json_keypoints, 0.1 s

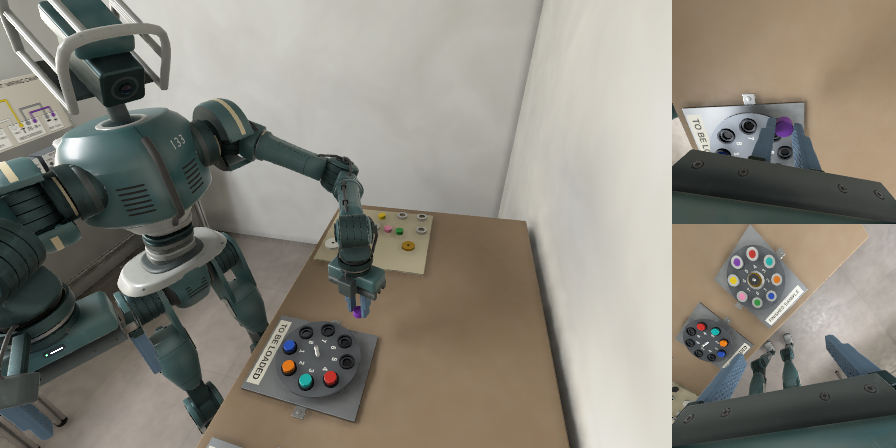R 476 -271 1165, 0 0 -100, -18 -98 0, 110. L 521 156 960, -1 0 -100, 99 12 -1, 24. Base. Camera 866 -233 1542, -58 59 -56, 75 66 -9
{"right": {"points": [476.2, -271.7, 1284.8, 487.6, -207.4, 1164.9, 464.7, -335.4, 1164.6]}, "left": {"points": [521.9, 156.0, 1080.0, 543.0, 158.1, 959.8, 499.6, 153.1, 960.1]}, "base": [0.0, 0.0, 0.000]}

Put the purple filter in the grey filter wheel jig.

{"right": {"points": [476.1, -272.0, 1284.5, 487.5, -207.6, 1164.8, 464.7, -335.6, 1164.3]}, "left": {"points": [539.4, 105.6, 1073.0, 557.8, 107.2, 953.0, 521.1, 103.0, 953.0]}, "base": [0.0, 0.1, 0.000]}
